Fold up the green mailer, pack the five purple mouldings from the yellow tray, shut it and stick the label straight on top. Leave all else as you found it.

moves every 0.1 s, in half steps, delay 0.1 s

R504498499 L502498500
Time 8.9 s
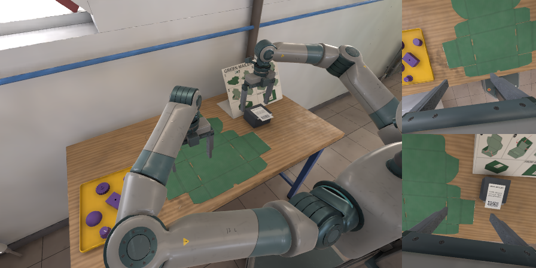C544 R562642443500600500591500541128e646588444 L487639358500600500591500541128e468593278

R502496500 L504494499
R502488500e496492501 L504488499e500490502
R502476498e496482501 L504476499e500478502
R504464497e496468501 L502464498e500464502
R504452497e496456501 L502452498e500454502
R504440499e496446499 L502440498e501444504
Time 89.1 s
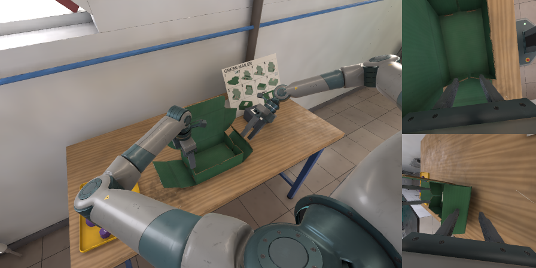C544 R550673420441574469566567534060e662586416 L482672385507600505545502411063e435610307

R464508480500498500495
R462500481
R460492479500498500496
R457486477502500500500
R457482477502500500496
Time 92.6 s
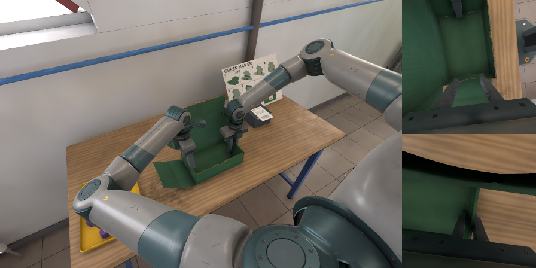C544 R534689412500600500589500546016e603573420 L481672384507600505545501411064e435610307

hold
hold
R507498503
R505498503500500498486
hold
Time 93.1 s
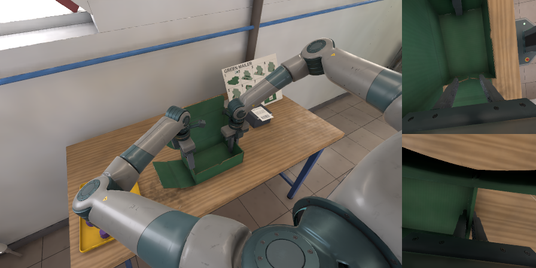C544 R535688412500600500589500546012e604572420 L481672384507600505545501411064e435610307

R504498501
hold
hold
R502498502
R502498500
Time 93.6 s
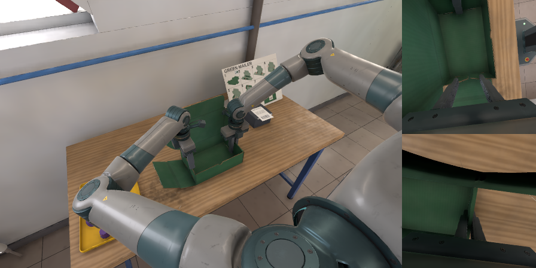C544 R535688412501600501589499546009e603572420 L481672384507600504545501411063e435610307

R500506500
R500512500
R500520500
R500522500
R502528500
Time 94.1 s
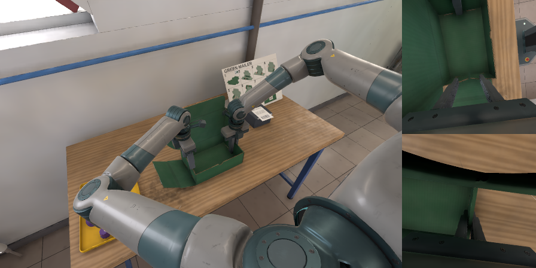C544 R535689412500600500589500546009e604573420 L481672384506600505545501411063e435610307

R502532500500500500505
R502532500
R502532500
hold
hold
hold
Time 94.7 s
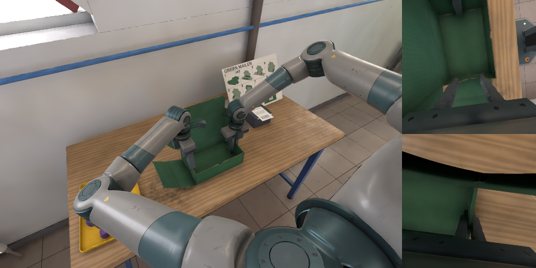C544 R535690412500600500589500546009e604574420 L481672384506600505545501411063e435610307

hold
R502506500500500500509 L503494493
R502486500 L511460494500498498500
R502482500 L535438492509490492500
L564424492518478487460
L593436487525468481460
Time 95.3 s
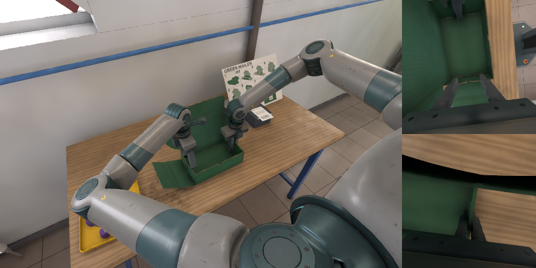C544 R535689413500600500589500546010e604573420 L483667384508599506548501412066e434609307

R503490493 L609456484530462476460
L617472486532458474474
L618480488531458472500
L618480488531458472500
L618482490533458471500
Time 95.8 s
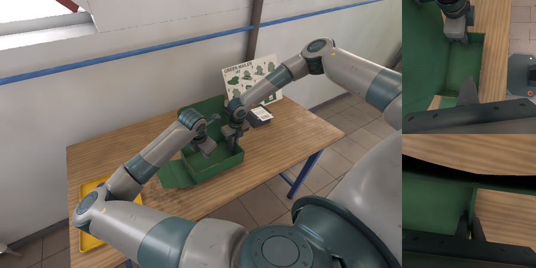C544 R535688412500600500589500546010e605572420 L504659382518594530570509429000e435615302

L618482501533456471500
L617484515535456469500
L614490536535456469500
L607496551533456471500
L599506563531458472500
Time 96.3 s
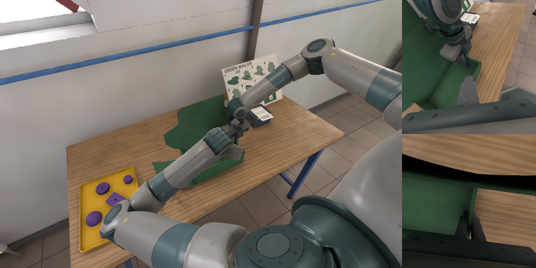C544 R535688412500600500589500546010e605572420 L526656384522580556589507455000e445631301

L588516567528462477500
L568540569521474484500e589570500
L547558567513484492500e565546500
R500498498 L525552548
L511534526
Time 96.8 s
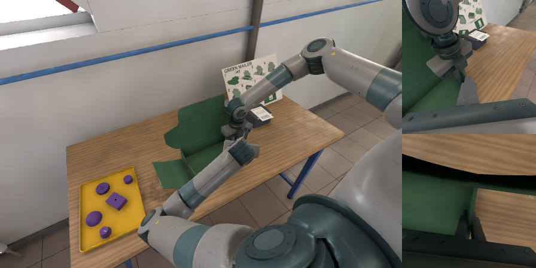C544 R535688412500600500589500546010e604572420 L541662398519568571597500475000e464648304

hold
hold
hold
hold
hold
hold
